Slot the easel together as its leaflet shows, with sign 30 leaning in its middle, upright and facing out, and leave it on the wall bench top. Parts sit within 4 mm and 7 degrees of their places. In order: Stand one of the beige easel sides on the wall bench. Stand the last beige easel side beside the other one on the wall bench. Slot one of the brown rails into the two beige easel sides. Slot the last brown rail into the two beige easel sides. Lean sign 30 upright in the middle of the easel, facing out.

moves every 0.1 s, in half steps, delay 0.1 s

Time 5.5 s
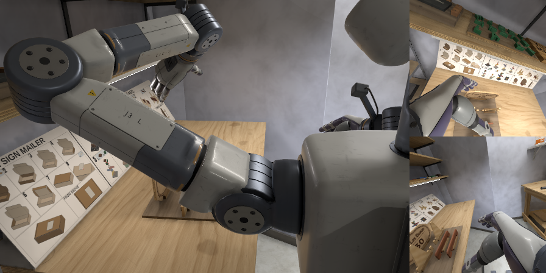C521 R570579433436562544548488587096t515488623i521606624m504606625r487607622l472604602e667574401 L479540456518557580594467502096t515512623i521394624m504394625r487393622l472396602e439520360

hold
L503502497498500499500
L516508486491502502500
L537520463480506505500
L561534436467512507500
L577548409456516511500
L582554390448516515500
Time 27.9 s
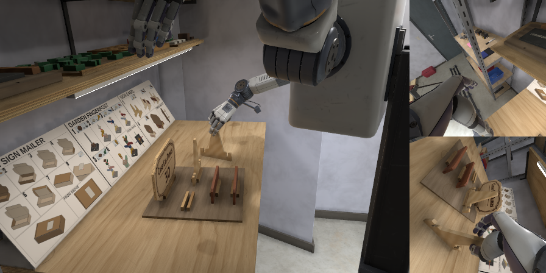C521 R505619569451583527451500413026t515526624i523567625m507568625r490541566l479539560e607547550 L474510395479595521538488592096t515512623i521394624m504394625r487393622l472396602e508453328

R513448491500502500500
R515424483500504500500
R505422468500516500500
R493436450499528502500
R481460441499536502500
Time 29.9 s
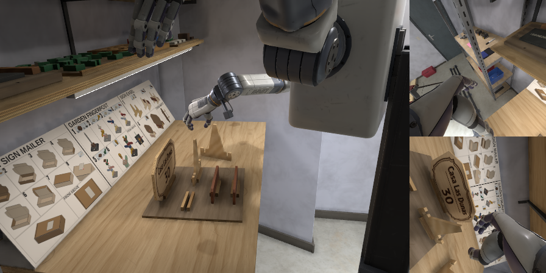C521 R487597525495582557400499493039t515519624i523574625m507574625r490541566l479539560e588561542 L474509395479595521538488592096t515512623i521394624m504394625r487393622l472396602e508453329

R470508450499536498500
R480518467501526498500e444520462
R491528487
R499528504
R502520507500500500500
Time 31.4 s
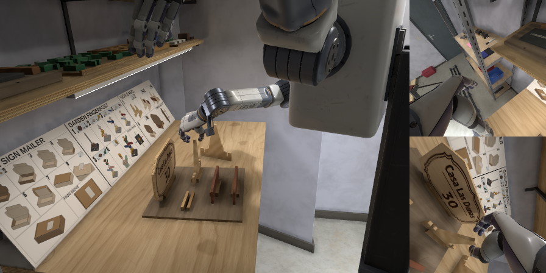C521 R483608519508582556401500515030t515524624i523570625m507569625r490541566l479539560e574570531 L474510395479595521538488592096t515512623i521394624m504394625r487393622l472396602e508452328

R501544513i500496500m500495500
R500526508t500504500i500496500m500495500
R501516504t500504500m500495500
Rt500504500i500496500m500495500
R500502500t500504500i500496500m500495500
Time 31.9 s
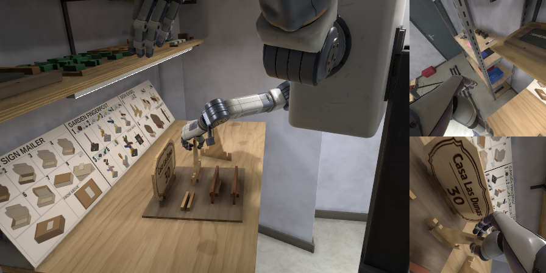C521 R483617522508582556401500515018t515530624i523564625m507561625r490541566l479539560e577573530 L474510395479595521538488592096t515512623i521394624m504394625r487393622l472396602e508452328

Rt500504500i500496500m500495500
Rt500504500i500496500m500495500
Rt499504500i500496500m500494500
Rt500499500i500496500m500500499
Ri500496500
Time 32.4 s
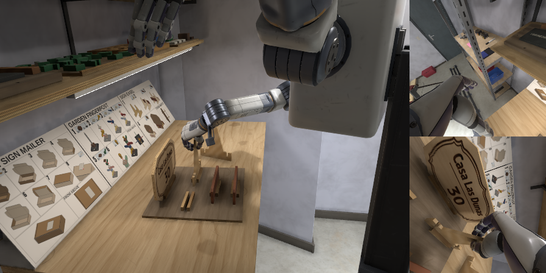C521 R483617522508582556401500515007t515534625i523558625m507554626r490541566l479539560e577573530 L474510395479595521538488592096t515512623i521394624m504394625r487393622l472396602e508452328

R500496500i500496500
R500488500i500496500
R500474500t500503499i500499500e493486510
R500460500t500508498i500499499m499498499l500500499
R500456500t500512497i499497498m499496499r500500497l501500497
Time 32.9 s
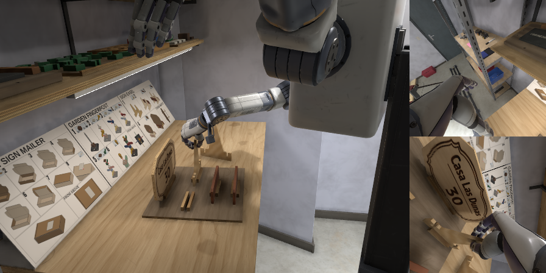C521 R483614522508582556401500515007t515533624i524555626m507556625r490541566l479539560e576572531 L474510395479595521538488592096t515512623i521394624m504394625r487393622l472396602e508453328

R500462500501500498500t501512497i499494498m499495498
R500474500i498494498r500500497l501501497
Ri498493497m500494497r500500497l501501497
hold
Rr500500497l500500498
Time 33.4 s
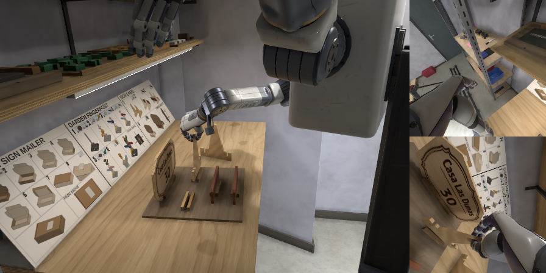C521 R483608522509582557401501515004t515535624i523555625m506555625r490541561l479540555e575569533 L474510395479595521538488592096t515512623i521394624m504394625r487393622l472396602e508453328

hold
R500496500i499494498r500501497l500500498
R500482500
R500462500
R503432505500498500500t500511497r500501498l500501499
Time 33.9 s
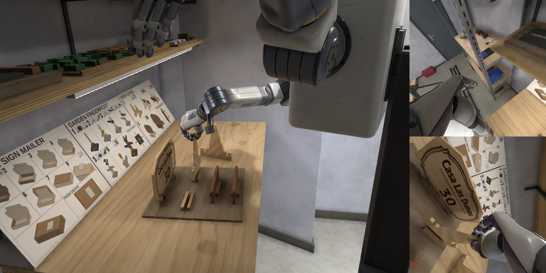C521 R483607522509582557401501515004t515535624i523555625m506555625r490541558l479540553e575569533 L474510395479595521538488592096t515512623i521394624m504394625r487393622l472396602e508453328

R507408512500494500500
R520396534500484500500
R533402559500472500500e561436563
R545412583499462502500e597424570
R551420593499458502500e617418566
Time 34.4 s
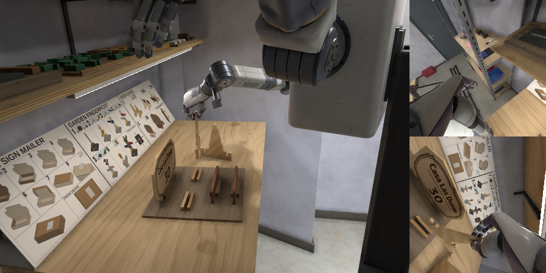C521 R487585529502582557400501502004t515535624i523555625m506555625r490542556l478541551e579561541 L473510395479595522538488592096t515512623i521394624m504394625r487393622l472396602e508453328

R552428595499456502500e622416553
R552430595499456502500
R550440595499454502500
R550450595499454502500
R550470597499456502500
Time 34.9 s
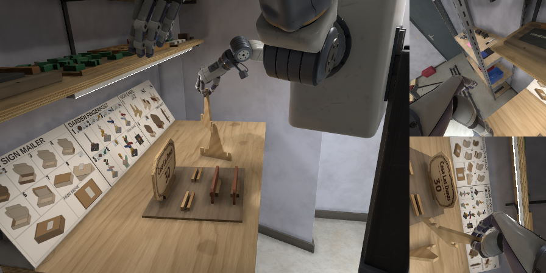C521 R497571549483582555404500470004t515535624i523555625m506555625r490542556l478541551e606541552 L474510395479595521538488592096t515512623i521394624m504394625r487393622l472396602e508453328

R551486599499456502500
R551504599499456502500
R549518599499456502500
R549532599499456502500
R548544596499456502500
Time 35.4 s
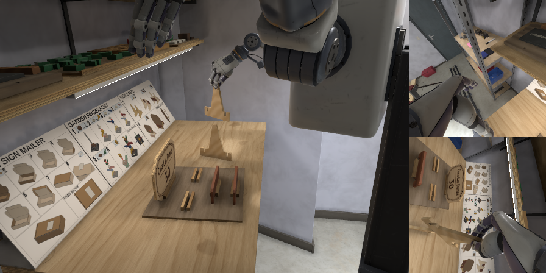C521 R510569573462581544423498436004t515535625i523555625m506555625r490542556l478541551e623531551 L474509395479595521538488592096t515512623i521394624m504394625r487393622l472396602e508453328

R547558592499456502500
R543576585499458502500
R533596567502466501500
R525610551502474501500
R514612531
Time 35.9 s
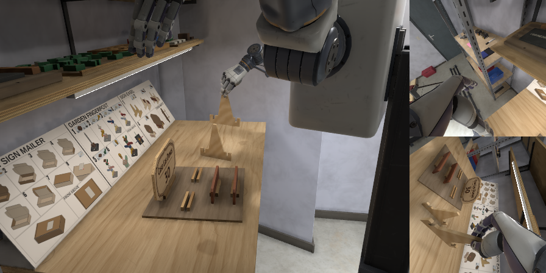C521 R519585592449581529447497415004t515535625i523555625m506555625r490542556l478541551e618538551 L474509395479595521538488592096t515512623i521394624m504394625r487393622l472396602e508453328

R506604514500492500500e463540492
R501592504
R502582501
R502568501
R500552500
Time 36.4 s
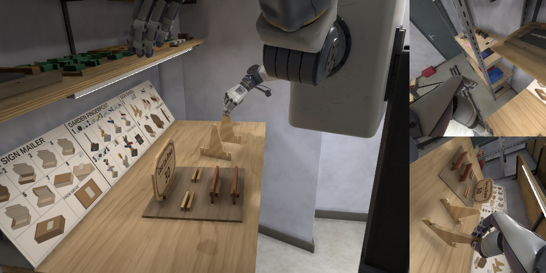C521 R520608595447581526452497413004t515535625i523555625m506555625r490542556l478541551e609548549 L474510395479595521538488592096t515512623i521394624m504394625r487393622l472396602e508453328

R500534500
R500518500
R500506500
R500502500
hold
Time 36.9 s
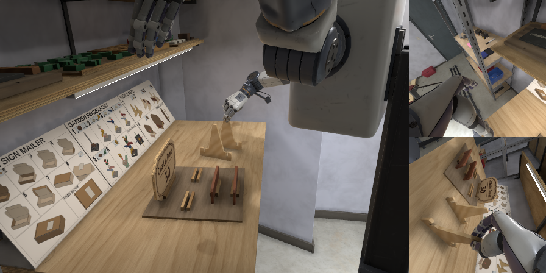C521 R520614595447581526451497413004t515535625i523555625m506555625r490542556l478541551e606552548 L474510395479595521538488592096t515512623i521394624m504394625r487393622l472396602e508453329

hold
hold
R501500498504504499500
R499502498507506498500
R501506496507506498500
R501508496504504499500
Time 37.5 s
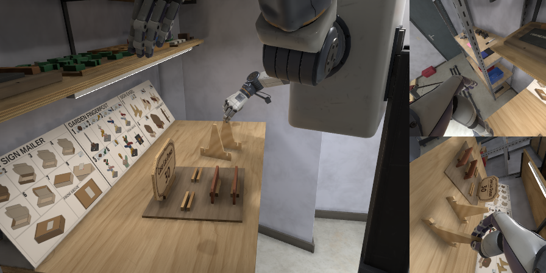C521 R520615595448581528450499413004t515535625i523555625m506555625r490542556l478541551e608552548 L473510395479595521538488592096t515512623i521394624m504394625r487393622l472396602e508453329

R501508498
R500508500
hold
R500504500
R500504500
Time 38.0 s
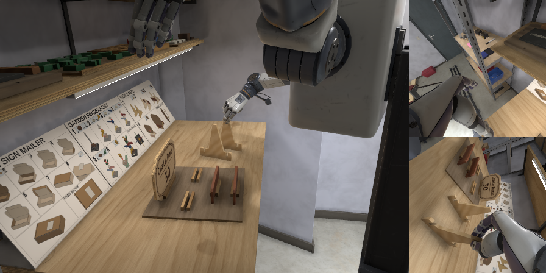C521 R520616595449580532448501415004t515535624i523554625m506555625r490542556l478541551e609552548 L474510395479595521538488592096t515512623i521394624m504394625r487393622l472396602e508453328

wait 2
Rt501505498i500497499m500497499
Rt501500500i500500501m500499500
Rt500498500i500502500m500502500
Rt500496500i500504500m500505500
Rt500492500i501512500m500510500r500499502l500500502
Rt500494500i500510500m500509500l500499503
R500500500t500497500i500506500r500499506
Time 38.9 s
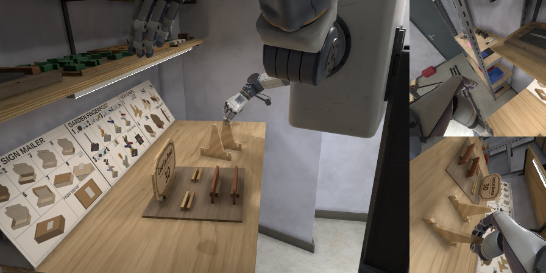C521 R520617595449580532448501415019t515528625i524563626m506562625r490541557l478541552e609552547 L474510395479595521538488592096t515512623i521394624m504394625r487393622l472396602e508453328

Rr500499504l501499505
Rt500501500
Rr500500502l501499504
Rr500500502l500500502
Rr500500502
Rr500500502l500500501
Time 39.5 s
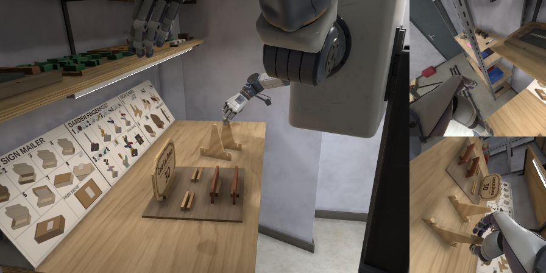C521 R520617595449580532448501415023t515528625i524566626m506566625r490540564l479539559e609552547 L474510395479595521538488592096t515512623i521394624m504394625r487393622l472396602e508453328

R500498500t500494500i500506500m500506501r500500502
R505484497t500492500i500508500m500509501
R508464492501502498500m500507500
R514436481498504499500e551458510
R515422463496508499500
R503440430490520499500
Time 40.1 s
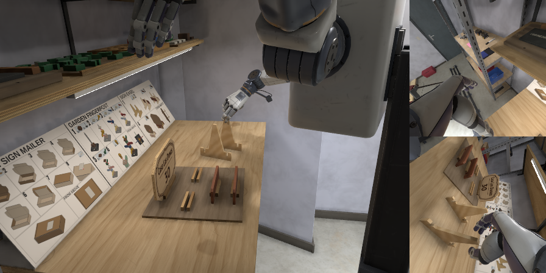C521 R522611593450580532447502415038t515520625i524574626m506574625r490540566l479539560e614549548 L473510395479595521538488592096t515512623i521394624m504394625r487393622l472396602e508453328

R487476397486530498500
R474506377482538497500
R470518376480540497500
R469520386480536497500
R473520397482532497500
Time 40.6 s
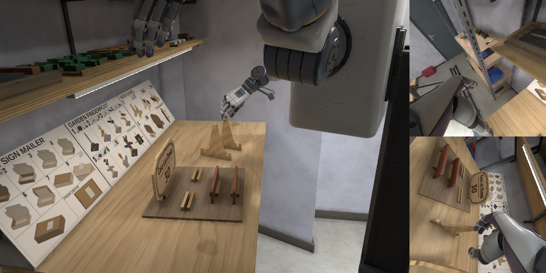C521 R519605571460585535429495430039t515520625i524574626m506574625r490540566l479539560e627540548 L474510395479595521538488592096t515512623i521394624m504394625r487393622l472396602e508453328

R475518404484530498500
R477520404484530498500e491522495
R477520404482530497500e490552485
R473522401481534495500e486576475
R473526397479536492500e478592467
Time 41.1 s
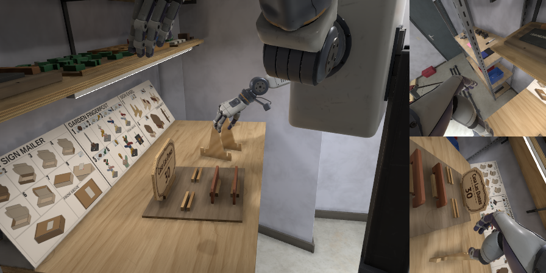C521 R514610550469590532415489449039t515520625i524574626m506574625r490540566l479539560e625544547 L474509395479595521538488592096t515512623i521394624m504394625r487393622l472396602e508452329

R470526392478538490500
R472528393476538489500
R471528394476538489500
R471532394477538487500
R471530394477536487500
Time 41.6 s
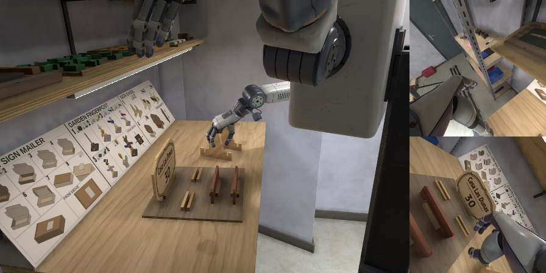C521 R508616526484596522403489477039t515520625i524574626m506574625r490540566l479539560e618565538 L474510395479595521538488592096t515512623i521394624m504394625r487393622l472396602e508453328

R473532395477536487500
R474530399477534487500
R478530409478530488500
R483532433486522492500
R490536462493512496500
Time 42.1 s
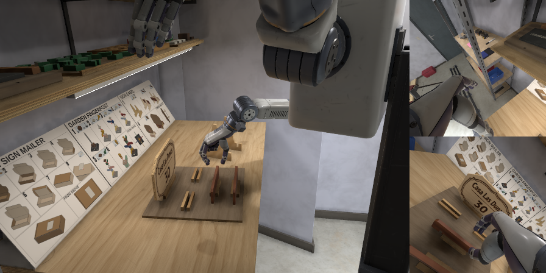C521 R502623501498600505400497507039t515520625i524574626m506574625r490540566l479539560e605584522 L474510395479595521538488592096t515512623i521394624m504394625r487393622l472396602e508453329

R496530484496506499500
R499520496
R500508500
hold
hold
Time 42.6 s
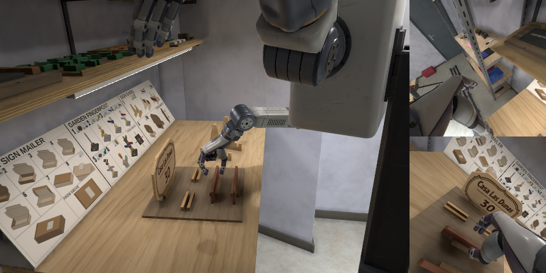C521 R500630494501600500401501516039t515520625i524574626m506574625r490540566l479539560e603588516 L474510395479595521538488592096t515512623i521394624m504394625r487393622l472396602e508453328

hold
R500512500t500507500i500494500m500495500
R502526501
R502542501500498500500t500506500i500494500m500495500
R502548501t500505500i500494500m500495500
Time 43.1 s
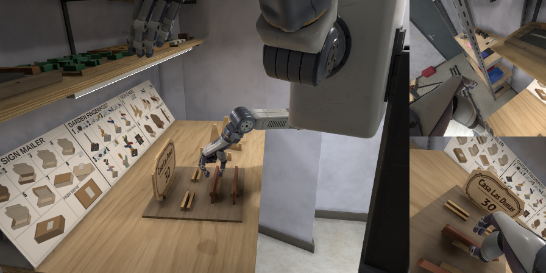C521 R500633494501600500401501515028t515526625i524569626m506570625r490540566l479539560e603588516 L474510395479595521538488592096t515512623i521394624m504394625r487393622l472396602e508453328

R500544500t500505500i500494500m500495500
R500532500t500505500i500494500m500495500
R499520502t500505500i500494500m500495500
Rt500505500i500494500m500495500
R500506500t500505500i500494500m500495500
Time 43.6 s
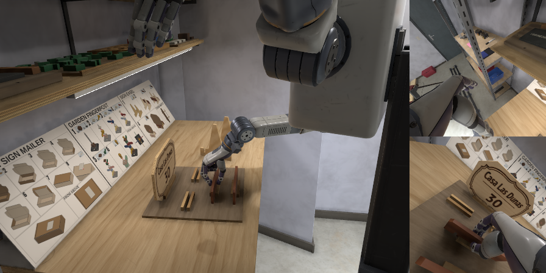C521 R500641494501600500401501515013t515533625i524560626m506562625r490540566l479539560e604589514 L474510395479595521538488592096t515512623i521394624m504394625r487393622l472396602e508453328

R500502500t500505500i500494500m500495500
Rt500500499i500496499m500495500
Rt500500499i499499499m500495500
Rm500495500
Rt501507498i499496499m500499499
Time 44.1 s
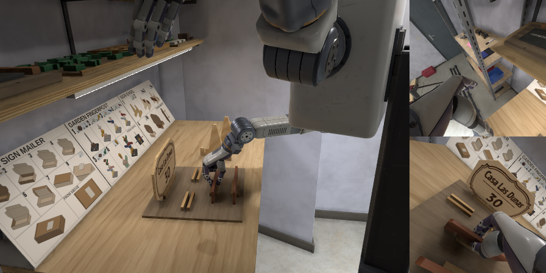C521 R500641494501600500401501515007t515533625i524555626m506556626r490540566l479539560e604590514 L474510395479595521538488592096t515512623i521394624m504394625r487393622l472396602e508453328

Rt501514496i499492498m499497497r500500498l500500498
R500496500t502519494i498490497m499494496r500500497l501500497
R500486500t502519494i498490496m499493496
R500474500t502518494r500500497l501501497
R500460500i498489496r500500497
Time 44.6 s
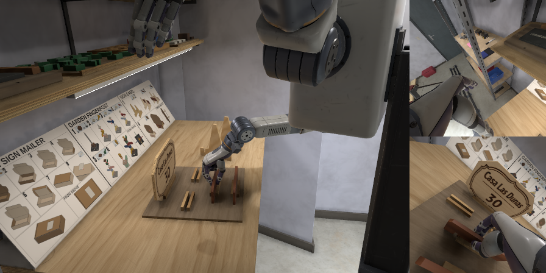C521 R500640494501600500401501515004t515536624i524555626m506555625r490540563l479539557e604589514 L474510395479595521538488592096t515512623i521394624m504394625r487393622l472396602e508453328

R500456500l500500498
R502462501r500500497l500500498
R500474500
R500486500r500501497l500501498
hold
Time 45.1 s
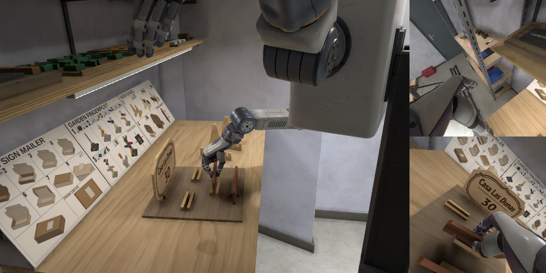C521 R501632494500600500401501515003t515536624i524554626m506556625r491540559l479540554e604588516 L474510395479595521538488592096t515512623i521394624m504394625r487393622l472396602e508453328

hold
R500484500r499501499l500501498
R499466502501500502500
R499440518504502507500e504484524
R501428540508504515500r500502499
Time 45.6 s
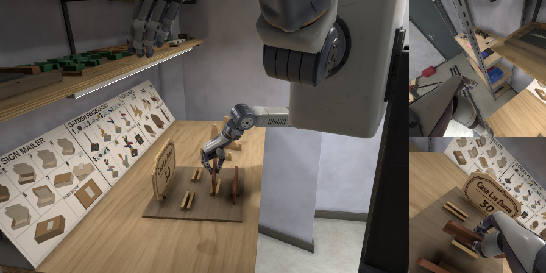C521 R500629494500600500401500515003t515536624i524554626m506556625r490541557l478541551e603588517 L474510395479595521538488592096t515512623i521394624m504394625r487393622l472396602e508453328

R502428567512508524500
R501438585516510531500
R501444600518514534500
R503444602519514536500
R502446606519514536500
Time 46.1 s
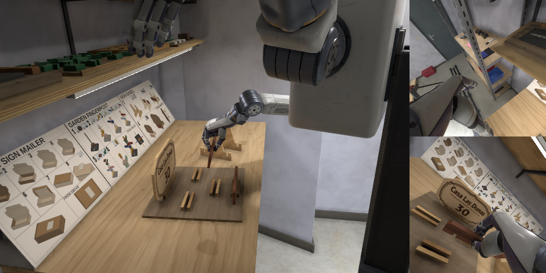C521 R500612512479597512405477521003t515536624i524554626m506556625r490543556l478542551e612582523 L474510395479595521538488592096t515512623i521394624m504394625r487393622l472396602e508453328

R500448606518514534500t503517494i497489495
R498452612513514527500
R497454615507514519500
R494462619500516508500
R494466621494516498500e487456548
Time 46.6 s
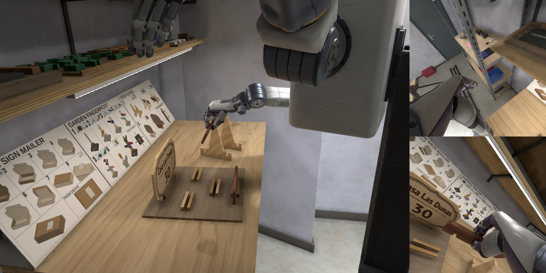C521 R499600539461588526415455527003t515536624i524554625m506556625r490543556l478542551e621577527 L474510395479595522538488592096t515512623i521394624m504394625r487393622l472396602e508453328

R491476622487516488500e471444558
R491480624481516480500
R490488620476516473500
R491494616475514470500
R490510611473514470500
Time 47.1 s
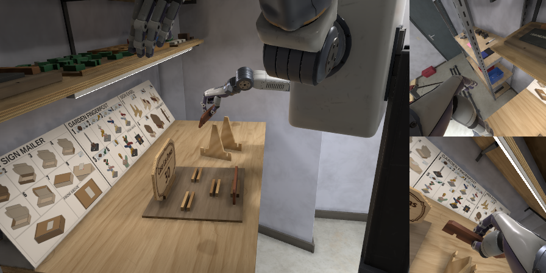C521 R498596564473594519415467542003t515536624i524554625m506556625r490543556l478542551e614565539 L474510395479595521538488592096t515512623i521394624m504394625r487393622l472396602e508452329

R491532606473514470500
R492564587478512475500
R494588565484508481500
R496600536493504490500
R500596516497502495500
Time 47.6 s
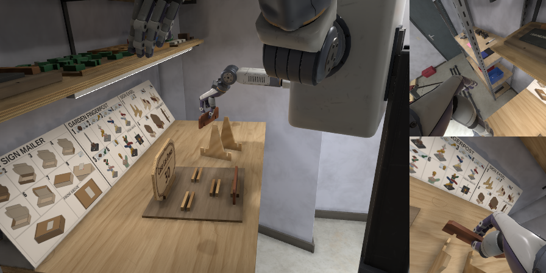C521 R497609587497600500416497554003t515536624i524554625m506556625r490543556l478542551e597560544 L473510395479595521538488592096t515512623i521394624m504394625r487393622l472396602e508452329

R501588502i497488495m500493497
R502580499
R500564500
R500550500
R500532500
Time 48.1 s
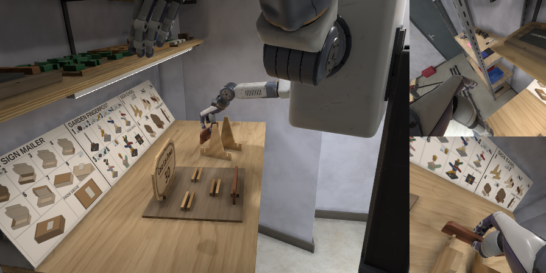C521 R497627588498600500416498554003t515536624i525553625m506556625r490543556l478542551e592566539 L474510395479595521538488592096t515512623i521394624m504394625r487393622l472396602e508452328

R500520500
hold
hold
hold
hold
Rt504517494
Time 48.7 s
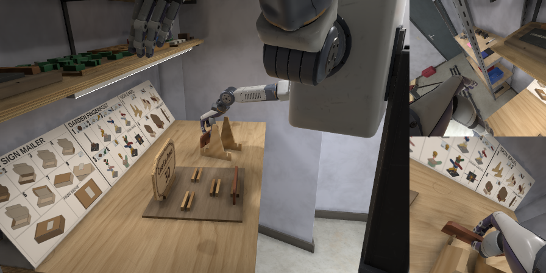C521 R497631588498600500416498554003t515536624i525553625m506556625r490543556l478542551e591567538 L474510395479595521538488592096t515512623i521394624m504394625r487393622l472396602e508452328

R500502500502502499500
R501506498503508497500i496487494
R501510498505510495500
R501512498505510495500
R500514500503506497500
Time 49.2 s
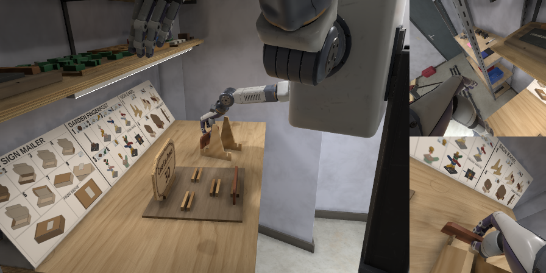C521 R497632588500600502419498558003t515535624i525553625m506556625r490543556l478542551e590568538 L474510395479595521538488592096t515512623i521394624m504394625r487393622l472396602e508452328

R501514498
R502514501
R502512501
R502514501
R500512500
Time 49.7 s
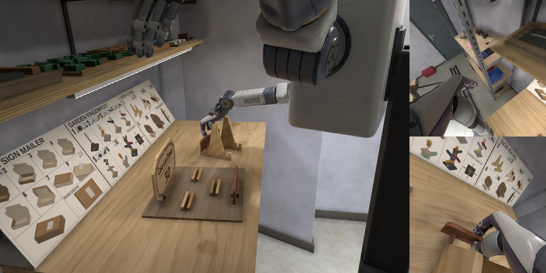C521 R497635588501600503420499560003t515535624i525553625m506556625r490543556l478542551e589569536 L474510395479595521538488592096t515512623i521394624m504394625r487393622l472396602e508452328

R500514500t505518494i495489495
R498512499
R500514500
R500512500
R500512500i499489496
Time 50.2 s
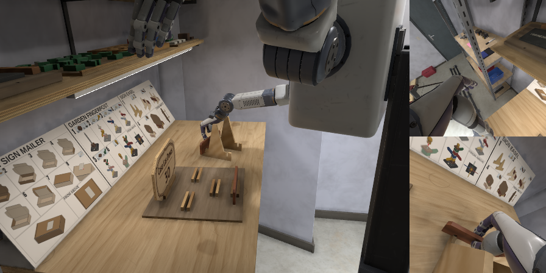C521 R497638588501600503420499560004t515535624i522553625m506556625r490543556l478542551e588570536 L474510395479595521538488592096t515512623i521394624m504394625r487393622l472396602e508452328

R500512500
R500514500
R500514500
R500514500500502500500i497488495
R500512500
